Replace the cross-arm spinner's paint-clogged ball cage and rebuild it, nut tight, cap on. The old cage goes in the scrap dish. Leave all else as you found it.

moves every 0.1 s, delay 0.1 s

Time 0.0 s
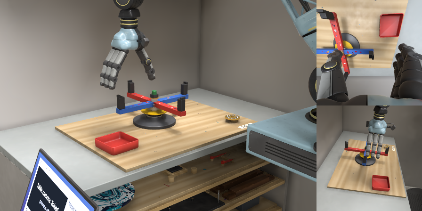C517 R474577608500600501420501439152t500408676i530590678m500590678r470590678e567454565

hold
Ri500503499r500503499
Ri500513494r500513494
Ri500520490r500520490
Ri500528483r500528483
Ri500522485r500522485
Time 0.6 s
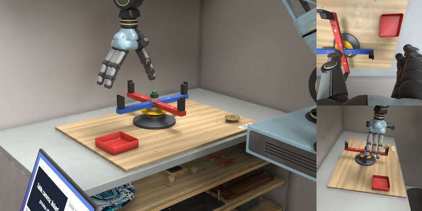C517 R474577608500600501421501439152t500408676i530606671m500590678r470606671e567454565

Ri500512491r500512491
Ri500506495r500506495
Ri500503497r500503497
hold
R501500501t500504500m500497500
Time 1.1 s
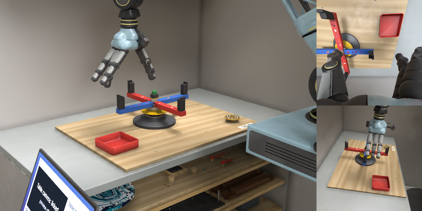C517 R474577608500600501421501439152t500407676i530623659m500590678r470623659e567454565

R502501503500501500500t500507500m500493500
R504502507499502500500t500510500m500490500
R506503509499503500500t500510500m500490500
R508503512500504500500t500510499m500490499
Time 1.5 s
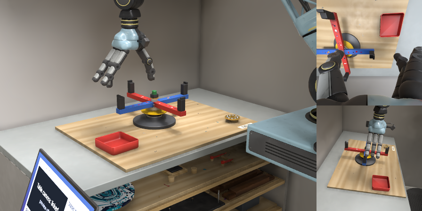C517 R475578609500600500420500440145t500414676i530621660m500583679r470621660e568454566

R510503514500504500500t500508499m500490499
R511504518500505500500t500507499m500489499
R513506521500506500500t500506500m500489500
R514507522500507500500t500507500m500489500
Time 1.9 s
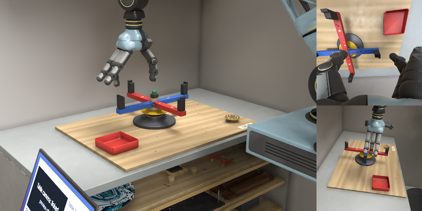C517 R478579614500600500416500445121t500425676i530621660m500569678r470621660e569455568

R515507523500507500500t500508500m500489500
R515507524500507500500t500508500m500489500
R515507524500507500500t500509500m500489500
R515507524500507500500t500509500m500489498
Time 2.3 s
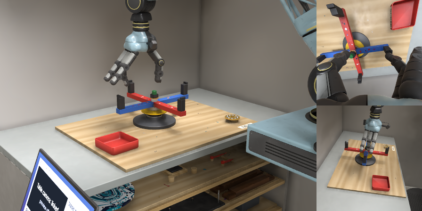C517 R484582623500600500412500453100t500433676i530621660m500556678r470621660e570455571

R516507524500507500500t500509500m500488492
R515507524500507500500t500509500m500488488
R514507522501507500500t500509500m500489485
R512507519501506500500t500509500m500490490
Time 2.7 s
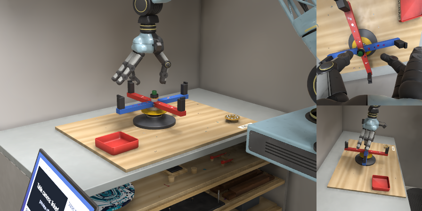C517 R490585633500600499407500462075t500442676i530621660m500540670r470621660e571457575

R510508516500505500500t500510495m500490494
R508509512500504500500t500511490m500490498
R505510508t500511486m500494500
R503509503t500510486m500495500
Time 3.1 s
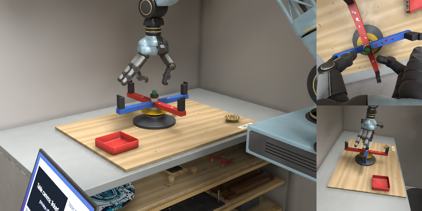C517 R494588640500600500405500469050t500454672i530621660m500528660r470621660e571458578

R501507501t500510490m500496500
R500504501t500508495
R500502500t500507499
Rt500506501
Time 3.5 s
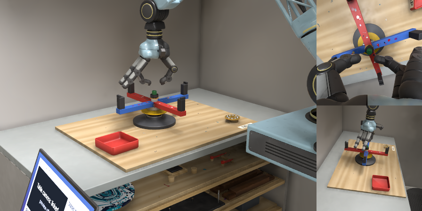C517 R494591641500600500405500470032t500467657i530621660m500522660r470621660e570459580

Rt500506501
Rt500502500m500497499
Rt500507497i500501499m500488495r500501499
Rt500502500i500504497m500501500r500504497
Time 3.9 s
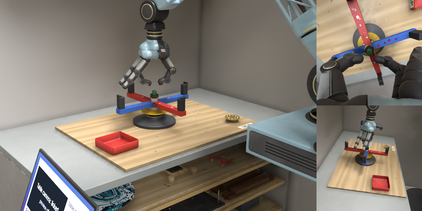C517 R494591641500600500405500470025t500473658i530621660m500521660r470621660e570459579

Rt500504499i500503497m500497499r500503497
Rt500500501i500504496m500506503r500504496
hold
hold
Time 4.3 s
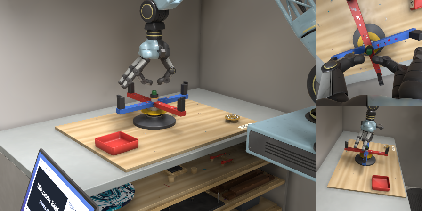C517 R494591641500600500405500470018t500477657i530623658m500518659r470623658e570459579

R500508500
R500516499t500503500m500498500
R500520499t500506500m500495500
R499515499m500495500
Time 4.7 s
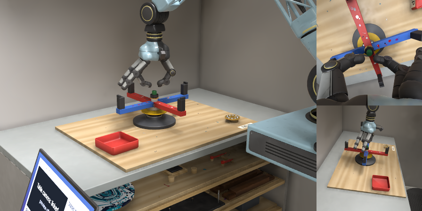C517 R494594640500600500405500470021t500477658i530625657m500521660r470625657e569460580

R500508500t500505500m500495500
Rm500495500
Rt500498500m500499499
Rt500500499i500498502m500495497r500498502
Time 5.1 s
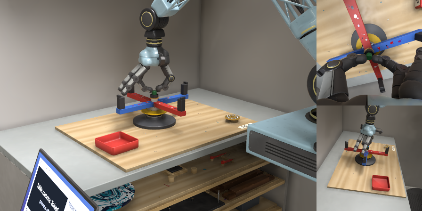C517 R494598640500600500405500470011t500482658i530625657m500516661r470625657e568462582

Rt500502499i500496504m500494497r500496504
Ri500495505r500495505
hold
Ri500499501r500499501
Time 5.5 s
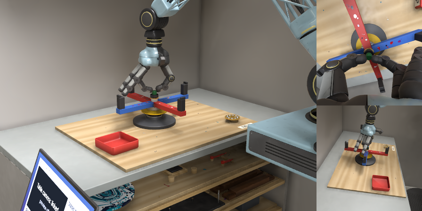C517 R494598640500600500405500470010t500481657i530621660m500515660r470621660e568462582

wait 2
R500496500
R500492500
R500488500t500503499i500499500m500495498r500499500
R501485500t500504498i500499501m500494497r500499501
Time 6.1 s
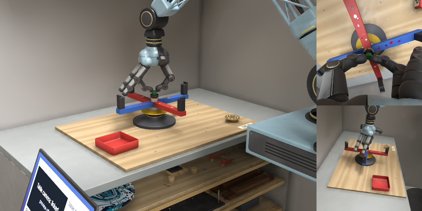C517 R494597640500600500405500470009t500481658i530621661m500514661r470621661e568461581

R501491500i500499501r500499501
Ri500496503r500496503
Ri500498501r500498501
hold
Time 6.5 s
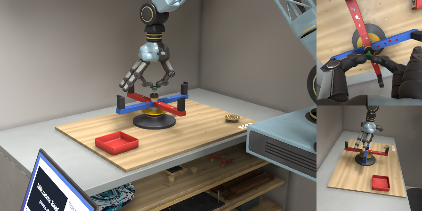C517 R494594640500600500405500470009t500481658i530619662m500514660r470619662e570460580

Ri500497502r500497502
R498497500500502500500i500495504r500495504
R495490501500504500500i500494504r500494504
R485492503500510500500i500496503m500495498r500496503
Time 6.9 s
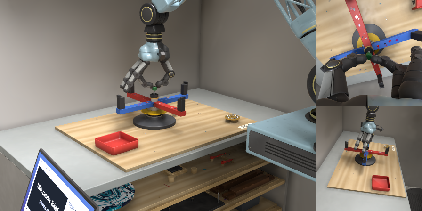C517 R494593640500600500404500471009t500481658i530615665m500514660r470615665e569460580

R471503506500519501500i500497502r500497502
R458520508499526501500
R453531509500530501500i500498501r500498501
R453536509500531501500
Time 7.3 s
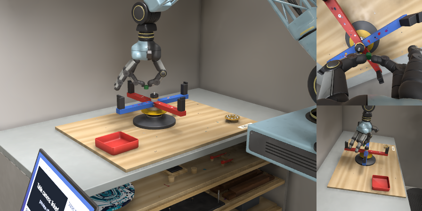C517 R484594642499600500400499493009t500481658i530611668m500514660r470611668e562465581

R453538508501531501500
R454539508501530502500i500499501r500499501
R455539508501529502500
R463537507501524502500
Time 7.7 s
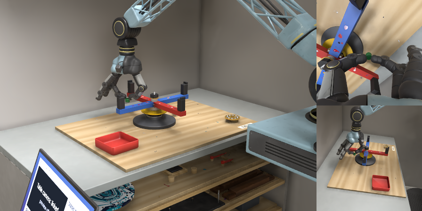C517 R465609646499600500406499535009t500481658i530609669m500514660r470609669e545481584

R476535505501516501500
R488530502501508501500
R497521502
R499513501t500502499m500497499
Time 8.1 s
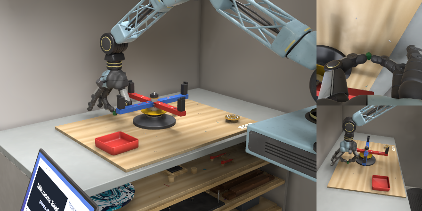C517 R454623648498600501418498557009t500482658i530608669m500514660r470608669e534495585

R500506500t500499500m500499500
Rm500501500
Rt500499500
Rt500498500m500502500
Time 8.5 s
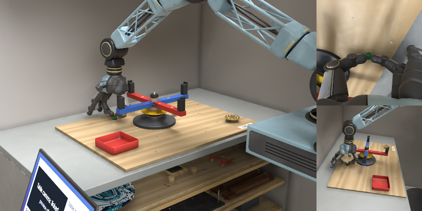C517 R454626648497600502418497557010t500481658i530608669m500514661r470608669e533496586

Rt500497500i500504497m500504500r500504497
Rt500495500i500510493m500507500r500510493
Ri500512491r500512491
Rt500498500i500511492r500511492
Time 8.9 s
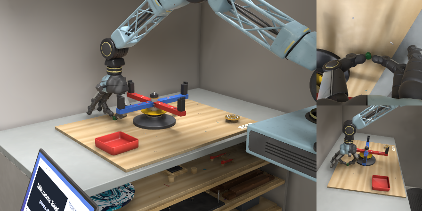C517 R454626648497600502418497557016t500478658i530612667m500518660r470612667e533496586

R501499500t500500499i500507494m500500499r500507494
R501491500t500498500i500504496m500502500r500504496
R500483500500500499500t500498500i500503498m500502500r500503498
R500477500499500498500
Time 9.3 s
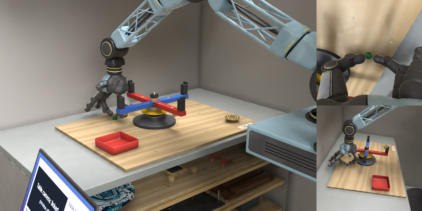C517 R454625648497600502418497557022t500476658i530622659m500521660r470622659e533495585

R500479500498500498500
R500486501498500498500
hold
hold
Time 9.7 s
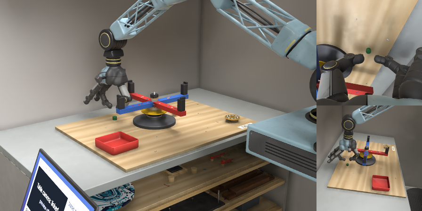C517 R454617648499600500418499557025t500475658i530625657m500523660r470625657e535493585

hold
hold
Rt500497503m500503503
Rt500485513m500517513
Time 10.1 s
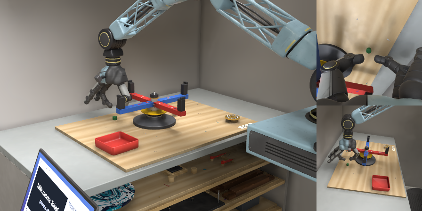C517 R454617648500600500418500557025t500475658i530625657m500523660r470625657e534494585

Rt500462521m500541520
Rt500447517m500551515
Rt500448506m500544505
Rt500467498m500530497
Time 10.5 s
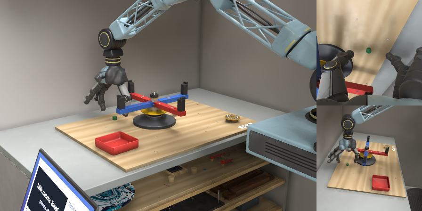C517 R454617648500600500418500557112t500433680i530625657m500569681r470625657e534494585

Rt500482496m500516497
hold
Rt500497499
R500495500t500503499m500495500
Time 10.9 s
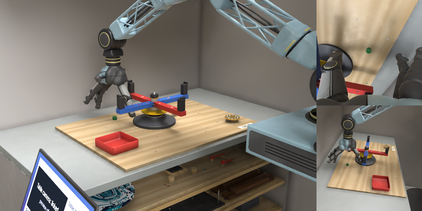C517 R454617648500600500418500557152t500408676i530625657m500591678r470625657e534494585

R500486500t500507499m500491500e501493494
R501470499500502500500t500509499m500489500
R503455498500505500500t500509500m500490500
R509447498500514500500t500510500m500490500
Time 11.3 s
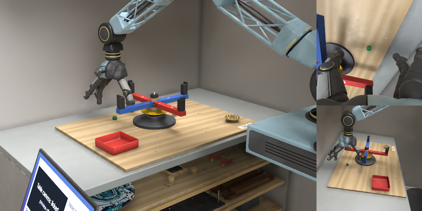C517 R454610648500600500419500559141t500416676i530625657m500580678r470625657e535491583

R517447497500526500500t500509500m500490500
R524458495500537500500t500507500m500489500
R527475495500542499500t500506500m500489500
R529489495499545499500t500506500m500488500
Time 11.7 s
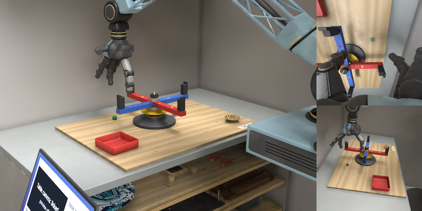C517 R462591646499600501448499585118t500426676i530625657m500567678r470625657e541479576

R529496495499545499500t500507500m500489500
R529496494499546500500t500508499m500489500
R529496494500545499500t500509499m500489500
R528497495500545499500t500509500m500488500
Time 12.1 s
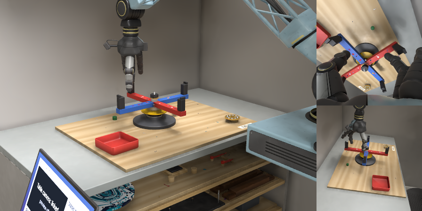C517 R473589644499600500509500600097t500434676i530625657m500554678r470625657e544471569

R528498494500545499500t500509500m500488500
R529497494500546500500t500509500m500488500e502490479
R529496494499546500500t500510500m500488500e501491479
R527497495499543499500t500509500m500488500e501493481
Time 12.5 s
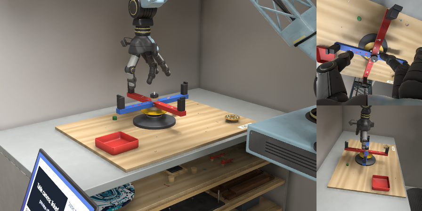C517 R485588642499600500566500575073t500443676i530625657m500540678r470625657e546466560

R525499495499539499500t500510500m500495500
R520504496500531499500t500511500m500495500
R512510498500519499500t500512500m500497500
R505512499500508499500t500512500m500497500
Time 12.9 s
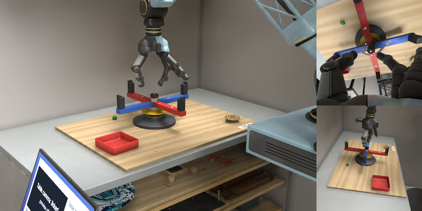C517 R494588640499600500594501534053t500455676i530625657m500531678r470625657e547463554

Rt500512500
R501502500500501500500t500502499m500496499
R501500500500500500500t500503499i500495504m500492498r500495504
Rt500503500i500501500m500500501r500501500
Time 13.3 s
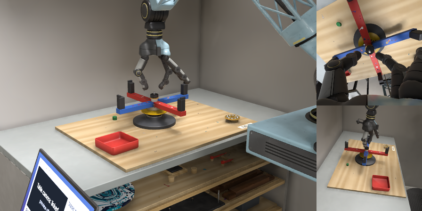C517 R495591640500600500596500529040t500464676i530624657m500527678r470624657e546464554

R500500500t500501500i500501499m500501500r500501499
Rt500504499i500500501m500498499r500500501
Rt500502500i500501499m500502500r500501499
Rt500501500m500499500
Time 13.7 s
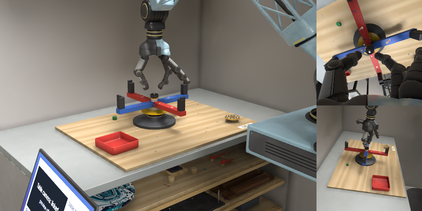C517 R495591640500600500595500530035t500467675i530624658m500525677r470624658e546464554

Rt500503499i500498502m500496499r500498502
Rt500501501i500501499m500502501r500501499
R500502500
R501510500500501500500
R501519501500502500500
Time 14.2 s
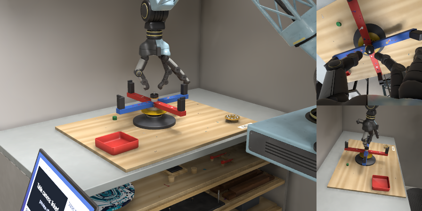C517 R495591640500600500595500530034t500469676i530624658m500526678r470624658e546464554

R501522501500502500500m500501500
R500518501t500503500m500498500
R500510499t500506500m500494500
R500504499
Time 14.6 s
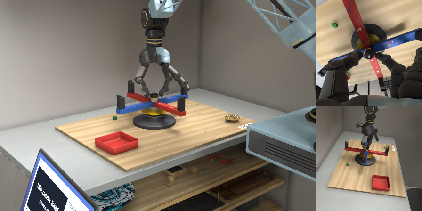C517 R495598641500600500596500528035t500469676i530625657m500528678r470625657e543467556

Rt500506500m500494500
R500500500t500506500m500499500
Rt500506498i500499501m500490497r500499501
Rt500517493i500495504m500473488r500495504
Rt500527487i500493506m500458477r500493506
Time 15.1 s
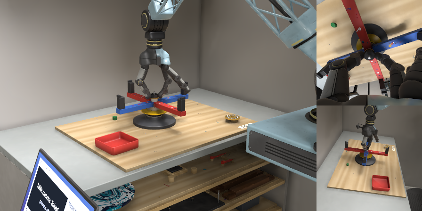C517 R495599640500600500596500528025t500475676i530624657m500523679r470624657e543468556

Rt500529486i500492506m500455475r500492506
Rt500529486i500492506r500492506
Ri500492506r500492506
R501499500i500492505r500492505
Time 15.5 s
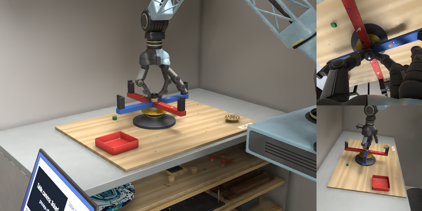C517 R495600640500600500596500528022t500477675i530615664m500522678r470615664e542468556

R501498500i500492505r500492505
Ri500492505r500492505
Ri500492505r500492505
Ri500492504r500492504
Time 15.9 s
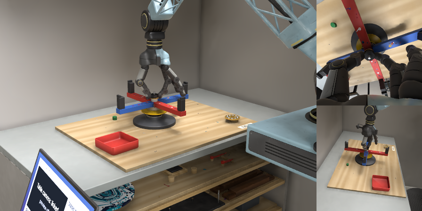C517 R495600640500600500596500528022t500477675i530605671m500522678r470605671e542468556

Ri500492504r500492504
Ri500493504r500493504
R501498500500490500500
R501498500500471500500
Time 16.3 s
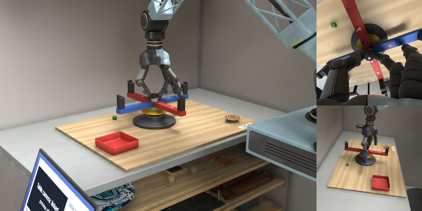C517 R495600640500600500596500528022t500476675i530596675m500522678r470596675e542468556

R501498500500456501500
R502498500500449501500
R502498500500448501500
R501498501500448500500
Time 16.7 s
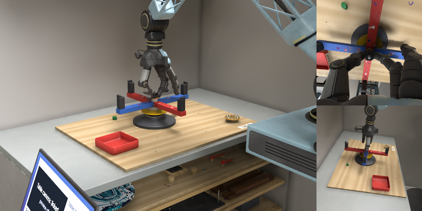C517 R495600640500600500564500577022t500476675i530595677m500522678r470595677e547465560

R501498501500449500500
R501498501500449500500
R501498500500449501500
R501498500500449501500
